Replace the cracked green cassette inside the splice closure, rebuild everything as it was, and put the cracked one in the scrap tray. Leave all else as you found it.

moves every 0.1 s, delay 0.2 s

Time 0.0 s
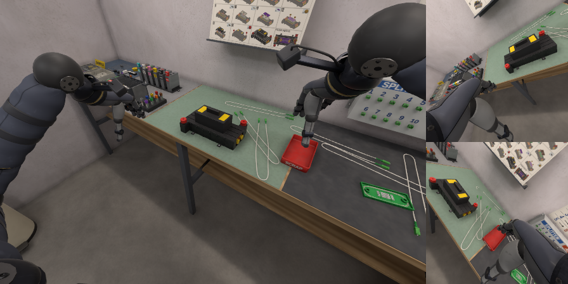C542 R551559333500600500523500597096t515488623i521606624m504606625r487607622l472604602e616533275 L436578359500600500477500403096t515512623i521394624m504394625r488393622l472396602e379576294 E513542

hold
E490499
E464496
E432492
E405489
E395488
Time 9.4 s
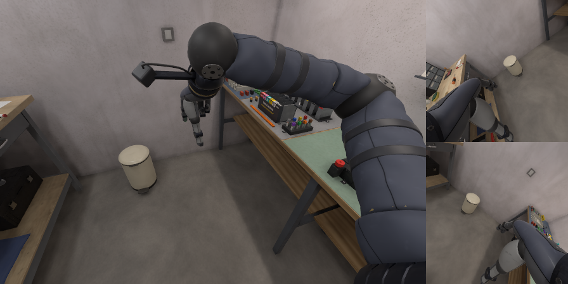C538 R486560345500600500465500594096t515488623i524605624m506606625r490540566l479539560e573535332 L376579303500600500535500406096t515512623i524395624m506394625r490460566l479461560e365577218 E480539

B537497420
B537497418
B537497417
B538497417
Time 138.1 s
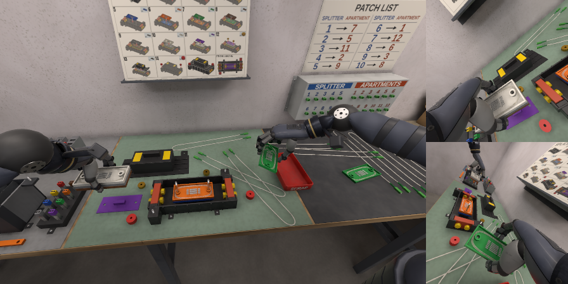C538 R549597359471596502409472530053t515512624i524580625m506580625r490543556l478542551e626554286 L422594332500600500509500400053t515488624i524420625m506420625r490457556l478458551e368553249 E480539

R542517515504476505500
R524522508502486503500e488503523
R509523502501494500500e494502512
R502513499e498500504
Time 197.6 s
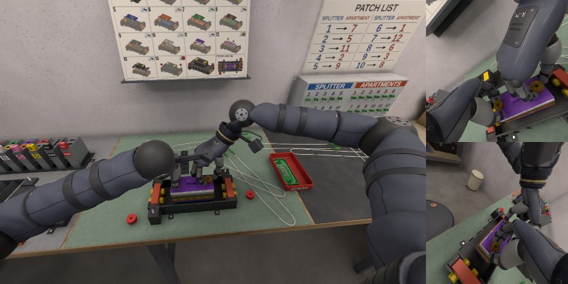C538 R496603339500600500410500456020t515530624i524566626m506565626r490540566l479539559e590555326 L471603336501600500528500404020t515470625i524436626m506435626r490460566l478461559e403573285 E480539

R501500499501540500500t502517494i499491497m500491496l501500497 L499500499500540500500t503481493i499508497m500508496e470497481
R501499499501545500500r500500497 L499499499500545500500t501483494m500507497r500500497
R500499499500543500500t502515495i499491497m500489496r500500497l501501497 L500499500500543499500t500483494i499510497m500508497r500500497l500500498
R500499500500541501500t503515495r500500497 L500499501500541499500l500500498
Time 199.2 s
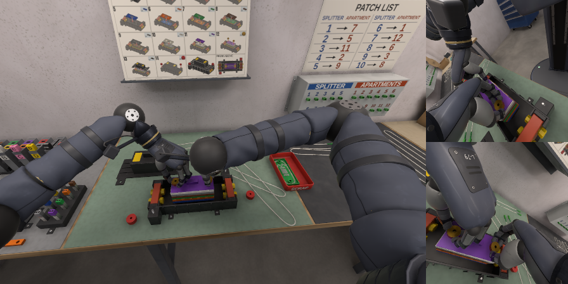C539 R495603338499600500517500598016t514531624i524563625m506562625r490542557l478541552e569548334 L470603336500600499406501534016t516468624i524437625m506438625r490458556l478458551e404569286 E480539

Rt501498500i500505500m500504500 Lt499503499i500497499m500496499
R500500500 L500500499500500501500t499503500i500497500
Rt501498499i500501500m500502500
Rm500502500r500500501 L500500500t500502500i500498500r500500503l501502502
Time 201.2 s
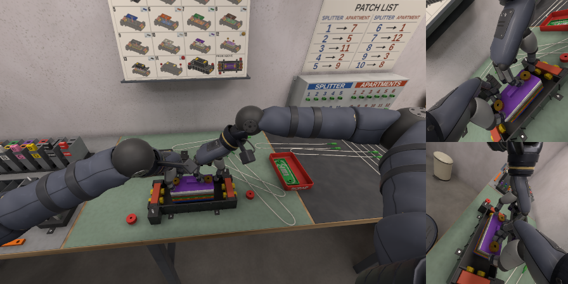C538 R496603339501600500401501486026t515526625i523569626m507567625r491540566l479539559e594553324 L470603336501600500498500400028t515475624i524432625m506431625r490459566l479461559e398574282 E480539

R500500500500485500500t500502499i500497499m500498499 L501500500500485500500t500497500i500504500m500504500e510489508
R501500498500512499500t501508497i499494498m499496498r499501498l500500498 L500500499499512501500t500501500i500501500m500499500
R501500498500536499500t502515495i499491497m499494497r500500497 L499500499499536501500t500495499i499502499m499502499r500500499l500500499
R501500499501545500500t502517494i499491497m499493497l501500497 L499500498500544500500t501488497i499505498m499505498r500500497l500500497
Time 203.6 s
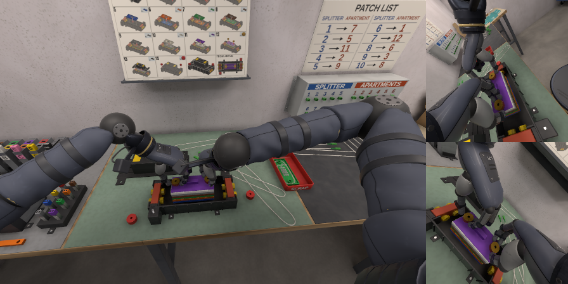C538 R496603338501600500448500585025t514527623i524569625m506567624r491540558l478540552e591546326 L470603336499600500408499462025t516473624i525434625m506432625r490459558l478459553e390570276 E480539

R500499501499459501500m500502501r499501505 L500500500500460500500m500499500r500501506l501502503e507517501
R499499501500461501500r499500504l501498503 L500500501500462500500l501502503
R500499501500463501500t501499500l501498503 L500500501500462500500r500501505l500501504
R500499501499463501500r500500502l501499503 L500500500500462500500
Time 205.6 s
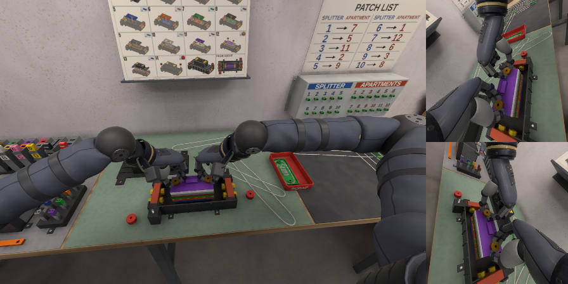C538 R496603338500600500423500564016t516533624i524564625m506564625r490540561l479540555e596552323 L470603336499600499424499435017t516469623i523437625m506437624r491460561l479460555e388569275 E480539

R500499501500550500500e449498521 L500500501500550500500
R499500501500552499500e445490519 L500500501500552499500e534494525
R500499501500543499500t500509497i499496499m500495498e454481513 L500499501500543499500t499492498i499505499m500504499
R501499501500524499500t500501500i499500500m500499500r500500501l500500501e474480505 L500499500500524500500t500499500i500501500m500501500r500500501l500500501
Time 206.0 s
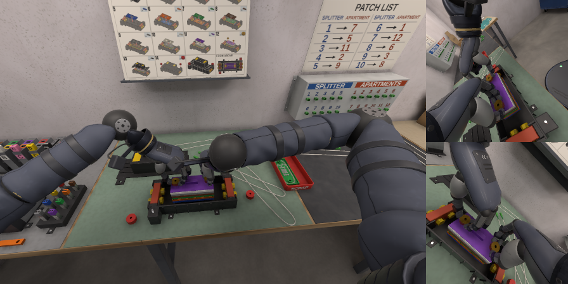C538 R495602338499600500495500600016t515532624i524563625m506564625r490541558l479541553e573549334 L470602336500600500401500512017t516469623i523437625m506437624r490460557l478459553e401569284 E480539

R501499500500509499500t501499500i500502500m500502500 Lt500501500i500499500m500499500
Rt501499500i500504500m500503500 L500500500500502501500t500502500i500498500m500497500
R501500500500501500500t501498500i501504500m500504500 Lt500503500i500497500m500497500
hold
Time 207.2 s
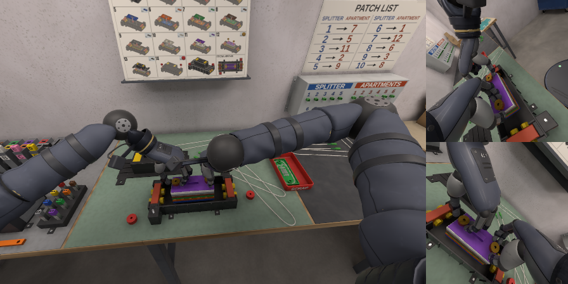C538 R496603338501600499469501595027t515526624i524568625m507569625r490541561l478540555e583546330 L470603336499600500401499485027t516474624i524432625m506432625r490460561l479461557e394569279 E480539

R500499500500457501500r500500503 L500500499500458500500r500500502l500500501e502521496
R500499501500461501500t500499500l501500502 L500500500500461500500r500500502l500500501e510524502
R500500502500463501500r500500502 L500500501500462500500r500500502
R500500502500463501500 L501500501500462500500i500499500
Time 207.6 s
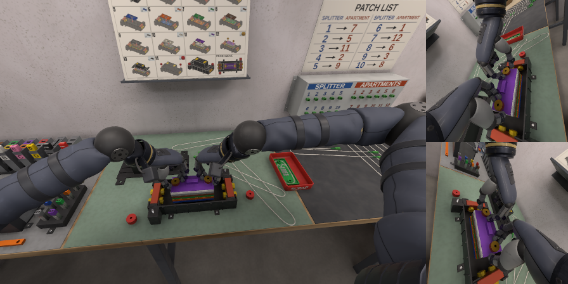C538 R496603338501600500415501553028t515526624i524568625m507569625r490540564l478540557e596545322 L470603336500600500433500426029t515475624i524432625m506431625r490460564l478461558e389571275 E480539

R500499501500462501500l500500501e495515505 L501499500500462500500
R499500500500459500500t500504500i500496500m500495500l500499501e487528511 L500500500500460500500t500497501i500505500m500504501l500500501
R500501500500453500500 L500500501499454501500i500505500
R500501500500458500500t500504500i500496500m500495500 L501500501499458501500t500496500i500505500m500505500e530493522
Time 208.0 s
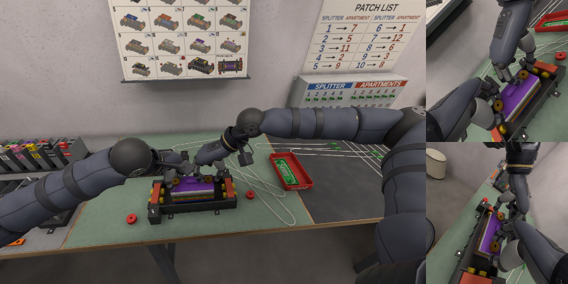C538 R496603339500600500400500500029t515525624i524568625m507569625r490540565l479540558e597548322 L470603336501600500484500401029t515475624i524431625m506431625r490460566l478461559e395575278 E480539

R500500500500476500500t500504500i500501500m500500499 L501500500500476501500t500495500m500506500e517487514
R500500499500501500500m500501500 L500500499500501501500t500497499i500502499m500502499l501500500
R501500498500528500500t500503500m500501500 L499500498499527500500t501491497i499504498m500504498r500500498l501500498e478493488
R501499498500543500500t500503499i499496499m500496499 L499500499499542500500t501484495i499508498m500506497r500500497e468501479
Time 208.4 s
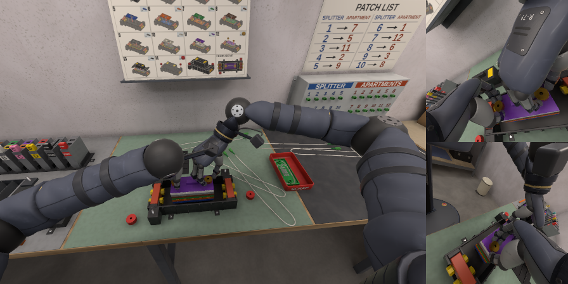C539 R496603339500600500415500447021t515529624i524566626m506564625r490540566l479539559e588555327 L471603336500600500537500407021t515472625i524436626m506436626r490460566l478461560e405572286 E480539

R500500499500544500500t501509497i499492499m500493498r500500497l500501498 L499500499500544500500t501483495i499509498m500508497l501500497
R500500500500541500500t502515494i499490497m499489496l501500497 L500499500500543499500r500500497
R500499499500540500500t502516495i499492498l501501497 L500499500500541499500t500485495i498510497m499509496r500500497l500500497
R500499499500539500500t502516495i499491498r500500497l501501498e500501500 L500499500500540499500
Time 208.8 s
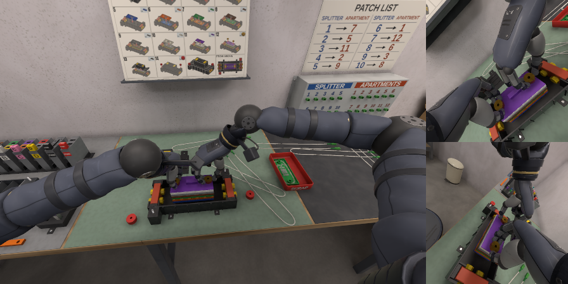C538 R496603339500600500400500497018t515532624i524565625m507565625r490540565l479539559e596552323 L470603336499600499487499401017t516468624i524437625m506437625r490460563l479461558e395572279 E480539

R500499500500540500500l500500498 L500500500500539499500r500500497l500500498
R500499500500542500500r500500497l500500498 L499500500500541499500t499485495m500508497l500499498
R499500500501545500500i498491497r500500497l500500498 L499499500500544500500r500499497l500499498
R499500500501548500500 L500499501500548500500
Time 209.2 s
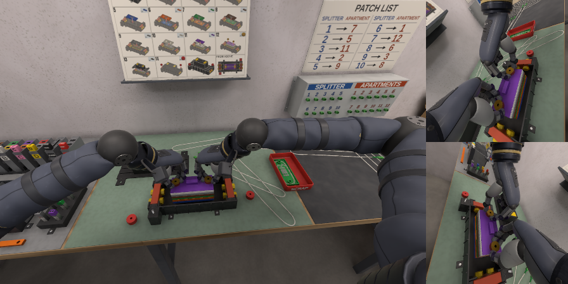C538 R496604338500600500420501560016t515533623i524564626m506563625r491540561l479540555e595553323 L470604336500600499427499432016t516468624i523437625m505437625r491460560l479461554e389572275 E480539

R499499500500551500500m500492497r499501497l500501498e453498523 L499500501500551500500l500499498
R499499501500552500500 L500500501500552499500r499499499
R499499501500552500500t502515495i499493498m500493498e445485518 L500499501500552499500t499486495i499508497m500507497e535491526
R499499501500538500500t501507498i500497499m500497499r501500500e458477510 L500499500500538500500t500494498i500504499m500503499
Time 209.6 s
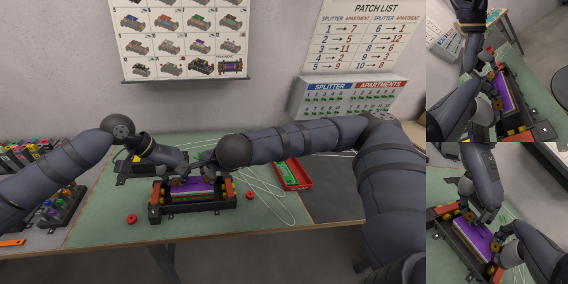C538 R496603338500600500481500598016t515532624i524564625m506562625r490541558l479540553e577553332 L470603336500600499400500498016t516468624i523437625m506438625r491459557l478459552e399572282 E480539

R500499501500518499500t501500500i500501500m500501500r501499501l500499501e479480503 L500499500501518500500t500501500i500499500m500499500r501501501l500501501
R501499501500490499500t501499500i500503500m500502500e509485497 L500499500501490501500t500502500i500498500m500498500
R501500500499465499500t501498500i500504500m500503500 L500500500500464501500t500503500i499497500m500497500
R501500500499451500500t500498500i500504501m500504500 L500501499500451501500t500503500i499497500m500496500
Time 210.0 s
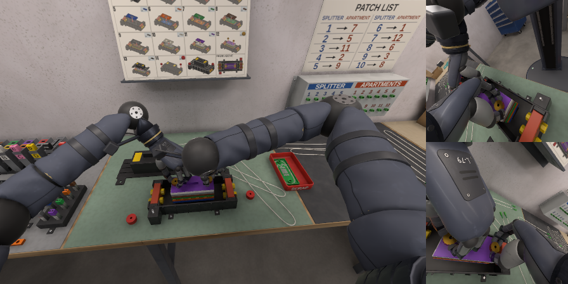C538 R495603338500600501525499597018t514530624i524564625m506563625r491541557l478541552e566546335 L470603336501600500409501541018t516469624i524437625m505437625r490459557l478459552e406569287 E480539

R501501500499447500500i500502501 L500501499500448500500e467499476
R501500500500449500500t500498500i500501500m500502500r500500501 L501500499500450500500t500502500i500498500l500500501
R501500500500451501500m500502500r500500502l501500502 L501499499500453499500r499501502l501501504e484497487
R501500500500454501500t500498500l501499503 L501500499500456499500t499502500m501499500r499499505e495513492
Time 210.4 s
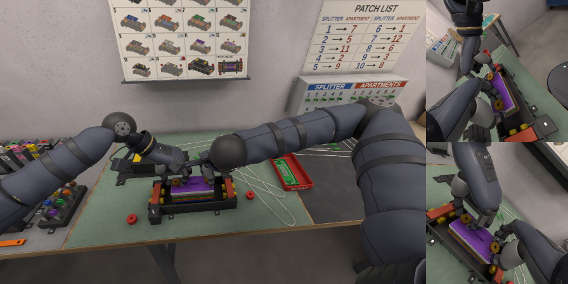C538 R495604338501600500463501593025t515528624i524568626m506567625r491540558l478540553e584546329 L470604336499600500402499478025t516473624i523433625m506433625r491460558l478460553e393571278 E480539

R501499501500458501500r499501504l501498503 L500500499500459500500i500499500r499499505l500500502e505521498
R500499502499462501500r499500504l500499503 L500500500500461500500r500500503l500500502
R500499502499463501500r500499503 L500500501500462500500r500500502
R500499501500463501500r500500502 L500500500500462500500r500500502
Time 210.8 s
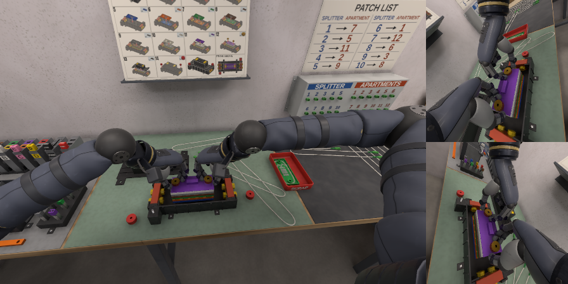C538 R496603338501600500412501548027t515526624i524568625m506568625r491540561l479539556e597547322 L470603336500600500437500422028t515474624i523432625m506432625r490459562l479461556e390574275 E480539

R500500500500462501500t500502500i500498500m500498500r500500503l500501502e493514506 L501500500500462500500t500499500i500503500m500502500r500500503l501500503
R500500501500457500500t500504500i500496500m500495500e485525512 L501500500499458501500t500496500i500505500m500505500
R500500501500452500500t500504500i500496500 L501500500499453501500e532490525
R499500500500465501500t500504500i500495500m501500500 L501500501500465501500i500505500m500505500e523483519
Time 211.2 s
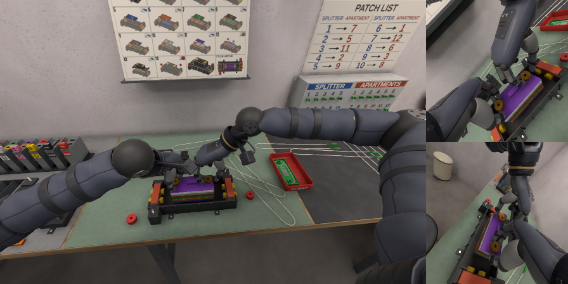C538 R496603339500600500400500494027t515526624i524568625m506568625r490540564l479539558e596550323 L470603336501600500490500401028t515475624i523432625m506432625r490460565l479461558e396576279 E480539

R500500499500485501500t500504500i499500500 L500500500500485501500t500497501i500504500m499500500e508483509
R501500498500512500500t500499500i499499500m500499500 L499500498500512500500t500501501i500501500m500501500e488485496
R501500499500536499500t501504499i499496499m500496499r500501499 L499500499499535500500t501494498i500503498m500504498r500500498l500500499
R500500499500544500500t502508497i500494498m499494498r500500497l501500497 L499499499499544500500t501487496i499507498m500508497r500500497l500500497
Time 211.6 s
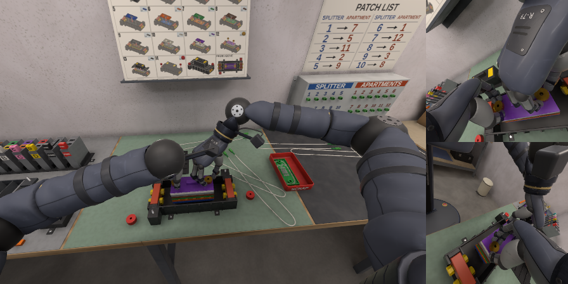C539 R496603339499600500415499448020t515530624i524565626m507566625r490540566l478539559e589555327 L471603336500600500537500407020t515471624i523437626m506436626r490460566l479461560e405571286 E480539

R500500500501543500500t501511497i499493498m499492498 L499499499500544499500t501483494i499509497m500509496
R500500501501541500500t501512496i499493498m499492497r500500497 L500499500500542499500t500486495r500500497l501500497
R500499500500540500500t500510497i499494498r500500497l501500498 L500499500500541499500t500485496i498511497m499510497r500500497l501499497
R500499500500539501500t500512496i499494498r500500497l500500498e499503501 L500499500501540499500
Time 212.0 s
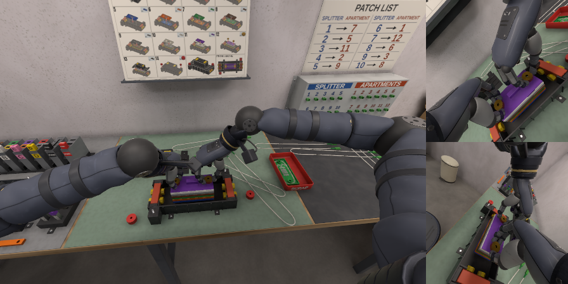C538 R496603338501600500401501510017t516532623i524564625m506565625r490540563l479539557e598551321 L470603336500600499473499404017t517468624i524437625m507437625r490460564l479461557e391569277 E480539

R500500501500541500500t501514496i499492498m500491497r500500497l500500498 L499499500501541499500r500500497l500500498
R500499501500544500500t501515495r500500497l500500498 L499499500500543500500t499485495i499510497r500500497l500500498
R500499501501546500500l500501498 L499500501500546500500
R500500501500548500500t500514495r500501497l500501498e463498521 L499500501500548499500r500499497l500499498
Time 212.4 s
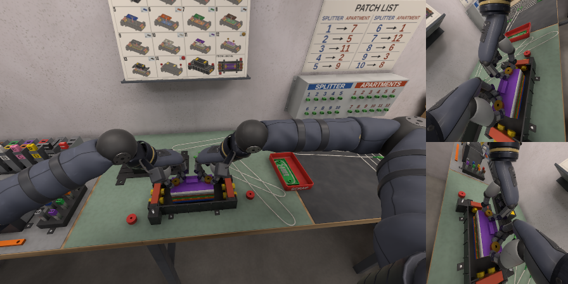C538 R496603338500600500419500559016t516532623i524563625m506564625r490540561l479539555e596552323 L470603336500600500428500430016t516469624i523438626m506437625r490460561l479460555e388569275 E480539

R500500501500549500500t499513496i498494498m500492497l500501498 L499499501500550499500e525505519
R500500501500551499500t499511496m500493497 L499499501500552499500
R500499500500549499500t499507498i499497499m500496498e448482516 L500499501499550499500t499488496i499507497m500507497e535493525
R501499501500532499500t500503500i500499500m500499500e467473508 L500500501499533500500t500496499i500502499m500502499
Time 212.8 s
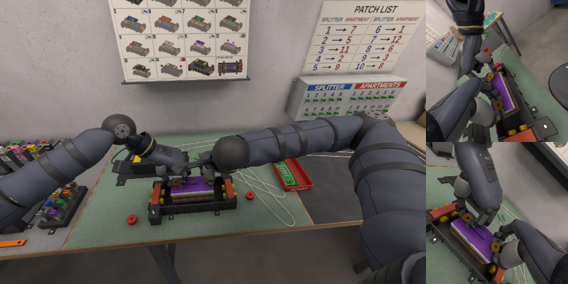C538 R495604338499600500477500597016t516532624i524563625m506564625r491541557l479540552e581553331 L470604336499600500400499494016t516469624i524438626m505437626r490459557l479459552e395571280 E480539

R502499500501514499500t501500500i501501500m500501500r500500501l500500501e485482502 L500499500500513500500t500501500i500499500m500499500r500500501
R502499499500504500500t501499500i501503500m500502500 Lt500502500i500498500m500498500
R501500500t501498500i500504500m500503500 L501500500500501501500t500503500i500497500m500497500
Rt500498500i500503500m500503500 Lt499504500i500496500m500496500
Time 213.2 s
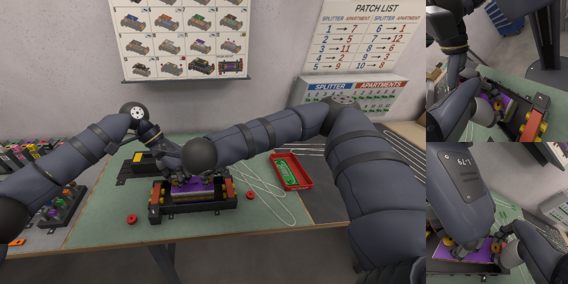C538 R495603338500600501527499596019t515530624i524564625m507565625r491541557l478541552e566546335 L470603336501600499409501542019t517470624i524437626m505436626r491459557l479459552e406568287 E480539

L500500500t499504500i499495500m500495500r500500503l500501502
Ri500501500 Li499497500m501494500r500500504l500502505
R500500500500496500500t500499500i500501500m500501500r500500501l500499501 L500500500500496500500r500501503
R500500500500478500500t500498500i500501500r500500502l501499504 L501500500500478500500m501495500r499500502l500500503
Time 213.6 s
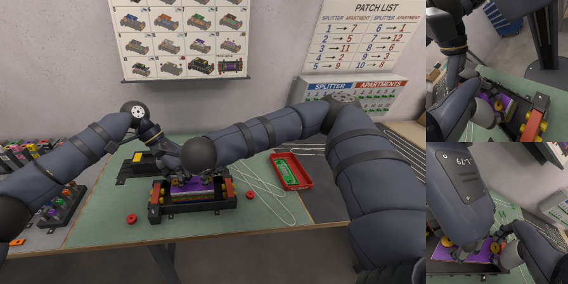C538 R495603338500600500527500596025t516528624i524567625m507568625r491541558l478541552e566546335 L470603336500600499410500543026t516474624i524433626m505434625r491459558l479459552e406568287 E480539

R501500500500459500500i500501500r499501504l500499503e542498488 L501501499501458500500t499500500r499500502l500500503e466503478
R502500499500451500500t500498500r499500504 L501501499501450500500r500500502
R501500499500449500500r500500504l500500502 L501501499500450500500r500500502
R501500500500451501500r500500502e546503477 L501501499500451500500m500497502r500500502l501500501
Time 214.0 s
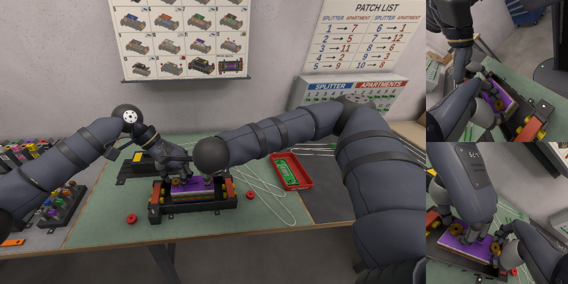C538 R496603338500600500495500600027t515526624i524568625m507569625r490541560l479540555e575545333 L470603336500600500401500512029t516475624i523431626m507432624r490460562l478461557e399569283 E480539

R501500501500453501500r500500502e537497479 L500500499500453500500m500501501r500500502e485498487
R500499500500456501500r500500502l500500502 L500499499500457499500m500503500r500500502e497514493
R500499500500460501500 L500500500500460499500e507523499
R500500501500462501500 L500501500500461500500
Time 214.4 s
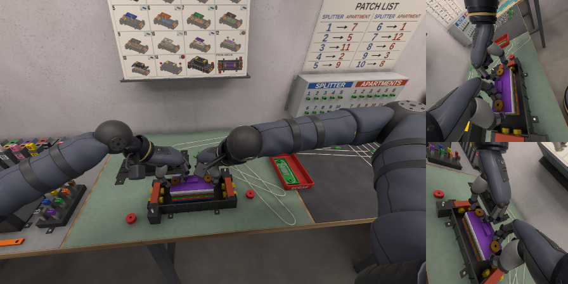C539 R496603338501600500429501571028t515525624i524568625m507569625r490541564l478540557e593545324 L470603336499600500419499442031t515475624i523431625m507428626r490460565l479461559e388567275 E480539

R500499502500462501500r500500501l501500501 L501499501500462500500
R500500502500462500500 L501500501500463501500
R500500501500462500500t500503500i500496500m499496500e491522508 L501500500500462501500t500497500i500504500m500504500
R500500500500456500500t500504500m499495500e483529513 L500500500500456500500t500496500i500505500m500505500
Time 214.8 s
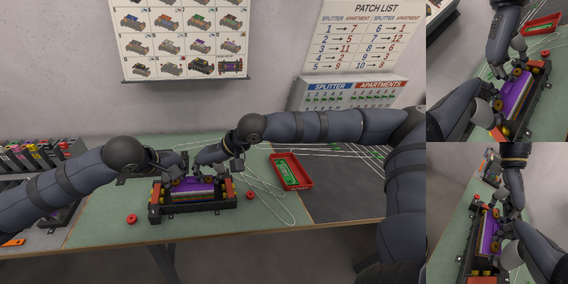C538 R496603338500600500402500519028t515525624i524568625m507569625r490541565l478539559e598546321 L470603336500600500465500406029t515475624i523431625m507431625r490460566l479461559e392574276 E480539

R500501500500453500500i500496500m500495500 L500500500500454500500i500505500m500505500e534498523
R500500500500468500500t500503500i499500500m500495500 L501500500500468501500t500496500i500505500m500505500e523491517
R500500499500490500500t500503500m500501500 L500500500499490501500m500504500
R501500498500517500500t499503501 L500500499499517500500t500498499i500502499m500501499e485492493
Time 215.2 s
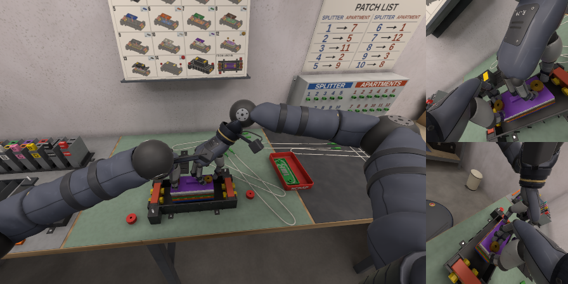C539 R496603339500600500413500451021t515529624i524566626m506564625r490541566l479539559e589555327 L471603336501600501533500405021t515472624i523436626m507435625r490460566l479461559e405573285 E480539

R501500498500539499500t500501499i500497499m500498499 L500500499499539500500t501491497i499504498m499504498r500500498l500500499
R501500498500545500500t501507497i500494498m500493498r500500498l500500499 L499500498500545500500t501484495i499507497m499506497r500500497l500500497e470504478
R500500499500543501500t501514495i499491498m500490497r500500497l500500497 L499500499500543500500t501483495i499509497m500508497l501500497
R500500500500541500500t502516495i499491498m500489496 L499499500500541499500i499510497r500500497
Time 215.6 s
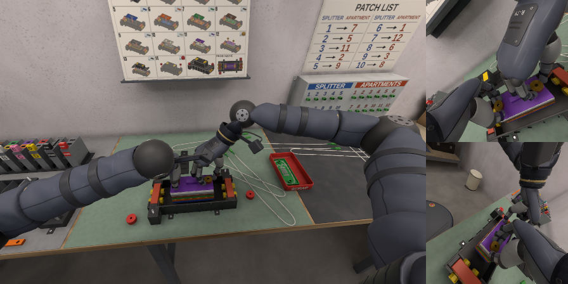C538 R496603339501600500403501474020t515531625i524567625m506565625r490541566l479539559e593553325 L470603336500600499510499400019t516471624i524437625m506437625r490460566l479461559e398571282 E480539

R501500500501540500500r500500497e502502498 L499499500500540499500r500500497l501499497
R500499499501539500500r500500497l501501498 L500499500501540499500
R500500499500541500500l501501498 L500499500500541499500t500485495m499509496r500500497
R500500500500543500500r500500497l501501498 L499499500500544499500r500499497l500500498
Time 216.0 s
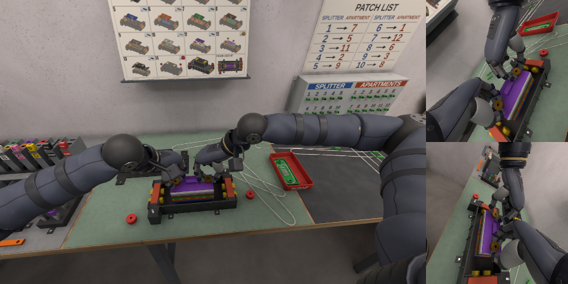C538 R496603338500600500409500542016t515532623i524564625m506563625r490541562l479539556e598552322 L470603336499600499443499418017t516469624i524437625m507437625r490460561l479460555e389572275 E480539

R500500500500546500500l500500498 L499499501500547500500
R499500500500550500500r500500497l500500498e458498523 L500499501500550500500
R499500500500552500500 L500499501500552499500r499499498l500499498
R499500500500553500500r500501498l500501498 L500500501500552499500
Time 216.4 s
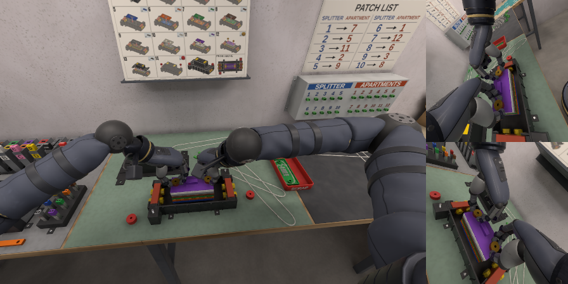C538 R496603338500600500447500585016t516532623i524564625m506563625r490541560l479541554e590553327 L470603336499600500407499462017t516469623i524437625m506437625r490459558l479460553e391572277 E480539

R500499500500545500500t501509497i499496499m500495498l500500499 L500499500500545499500t499491497i499506498m500505498r500500499l500500499
R500499501500526499500t500502500i500499500m500499500r500500501l500500501e471471506 L500499500500526500500t500498500i500501500m500501500r501500501l500501501e519492515
R500500501500502499500t500499500i500502500m500501500e493458499 L501499500500501501500t500501500i500499500m500498500
R501499500500475499500t501499500i500504500m500503500e524478492 L500500499500474501500t500502500i500498500m500497500r500500501
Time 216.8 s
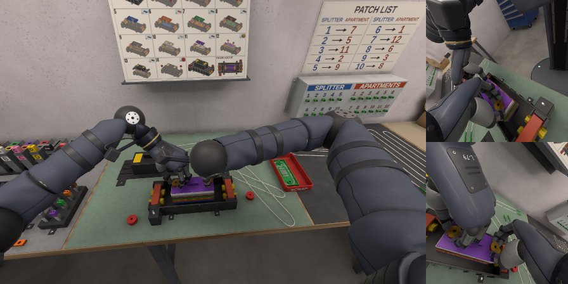C538 R495604338499600500518500598016t515531624i524564625m506562625r490541557l479541552e569556335 L470605336501600500406501535017t516469624i524437625m506437625r490459557l479459551e404572286 E480539

R501500500499455500500t501498500i500505500m500504500 L500501499500455501500t500503500i500496500m500496500
R501501500499448500500i500503500m500504500 L500501500500448500500
R502500500500448500500t500498500 L500501500500449500500i500498500m500498500e471496478
R501500500500451500500m500503500r500500501l500499501 L500500499500452500500i500499500m500498500r500500501l501500501
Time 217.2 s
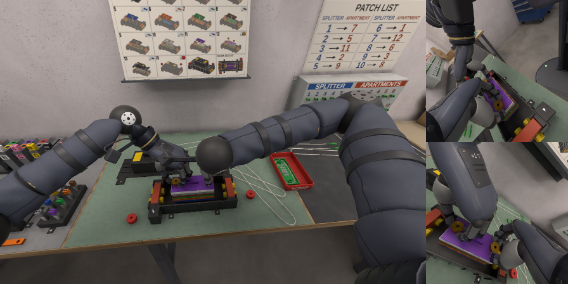C538 R496603338500600500489500599022t516529624i524567625m506565625r491541559l479541553e577544332 L470603336499600500400499506022t516472624i524435625m506434625r491459558l478460552e398571282 E480539

R500500500500454501500t500498500r500499503l501498503 L501499498500454499500t499501500r500501504l501501502e491505490
R501500500499457501500m500501500r500498503 L501500499500457499500i500499500r500501504l501502503e502521495
R501499501499460501500r500498503l501499503 L500500500500460500500t499501500r500501504l500500504
R500499502500462501500r500500502l500500502 L500500501500462500500t499501500i499499500r499499503
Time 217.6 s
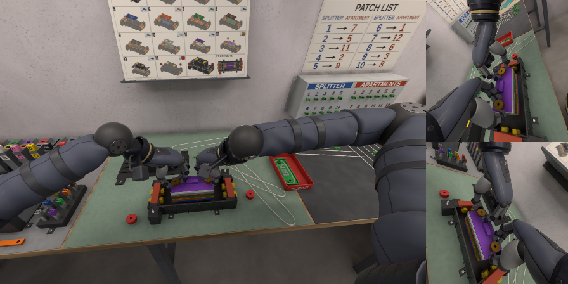C538 R496603338501600500425500566027t516527624i524568625m507569625r491540560l479540554e595546324 L470603336500600500422500437027t516473624i524432625m506432625r491459559l479460553e389571275 E480539

R499500501500463501500t499499500r500500502l500500502 L501500501500463500500r499499503l500500503
R499500501500463501500 L501500500500463500500r500500502l500500502
R500500501500460500500t500504500i499496500m500495500r499501503l500500502e488524510 L501500500500460501500t500496500i500505500m500505500r500500502l500500502
R500500501500454500500t500504500 L501500500499454501500
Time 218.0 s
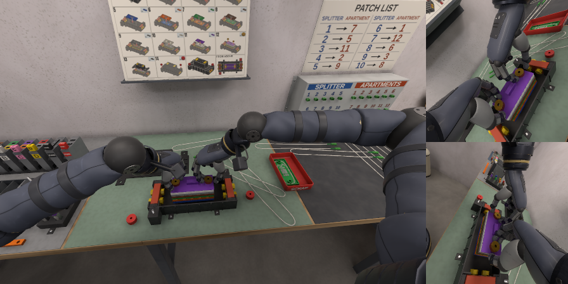C538 R496603338500600500401500513028t515526624i524568625m507569625r491539563l479539557e597548322 L470603336501600500470500405028t515474624i524431625m506431625r490459564l479461558e392575277 E480539

R500501500500458500500t500504500i500496500m500495500 L501500501500458501500i500505500r500500501e530496521
R500500500500476500500t500504500i500501500m500501500 L500500500500476501500t500497500i500501500m500504500e517490513
R501500499500501500500m500501500 L499500499500501500500t500501500i500501500m501500500
R501500498500527500500t500499500i500499500m500499500 L499500499499527500500t501494499i500504499m500502499r500500499l501500499e477494488
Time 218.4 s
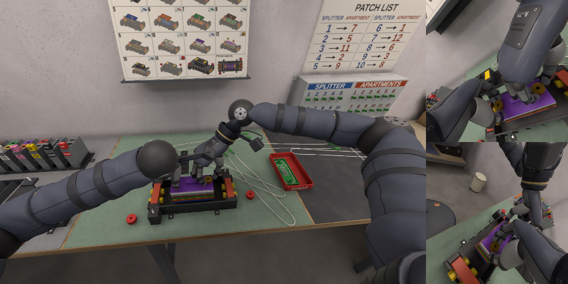C539 R495603339500600500412500453021t515529624i524566625m506565625r490540566l479539559e589555326 L471603336500600500531500405021t515471624i524436626m506436625r490459566l478461559e404575285 E480539

R501500499500542499500t501504498i499495499m500495498r500500499 L500500499499542500500t501487497i499507498m500505498r500500497l501500497
R500500499500544500500t501512496i499492498m499491497r500500497l501500498 L500499499500544500500t501483495i499510497m499508497e473505479
R500501500501542500500t502516495i499491498m499489496 L500500500500543499500i498510497r500500497
R500500500501540500500t501514496r500500497l501501497 L500500500500541499500t500485495i498512497m500509497r500500497l501500498
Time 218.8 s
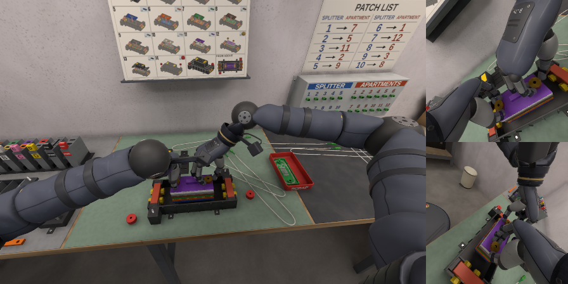C538 R496603339500600500402500481020t515531624i524566625m507566626r490540566l479539559e594553324 L470603336500600499503499400018t516469624i524436626m506437625r490460565l479461558e397572282 E480539

R500500500500539500500t500509498i499495499m500493498r500500497l501500497e501502500 L500499500500540499500l501499498
R500500501500540501500t500511496i499494498m500492497 L500499500500540499500t500485495i498512496r500500497l500500498
R500500501500542500500t500513496i499493498m500491497r500500497l500500498 L500500500500542499500r500500497l500500498
R500500500500545500500t500515495r500500497l500500498 L500500500500544500500
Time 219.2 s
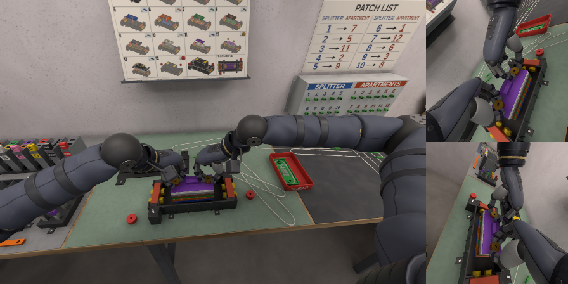C538 R496603338500600500408500540016t516532623i524564625m506565625r490540562l479539556e598552322 L470603336499600499444499417016t516468624i524437626m506438625r490460561l479461555e390573275 E480539

R500500501500548500500l500500498 L500500500500548500500r500499497l500499498
R500500501500551500500m499490496r500501497l500501498e455498523 L500500500499551499500
R500500501500553500500 L500499500499553499500
R500500501500552499500t500511497i499495499m499493498 L500500500500552499500t500486496i498510497m500508497l500499499
